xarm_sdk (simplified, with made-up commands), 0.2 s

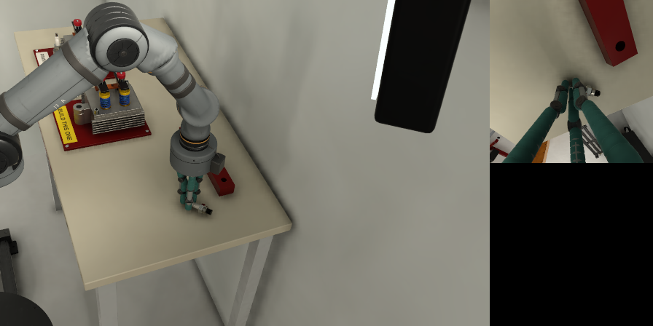R 572 -105 865, 1 0 -100, 98 18 1, 10. Base. Camera 224 -830 1808, 40 59 -70, 89 -42 15
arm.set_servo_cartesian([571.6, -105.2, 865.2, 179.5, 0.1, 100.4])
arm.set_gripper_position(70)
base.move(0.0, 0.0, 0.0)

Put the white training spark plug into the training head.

arm.set_servo_cartesian([570.2, -102.4, 884.2, 179.7, -1.0, 99.9])
arm.set_gripper_position(0)
base.move(0.0, -0.1, 0.0)
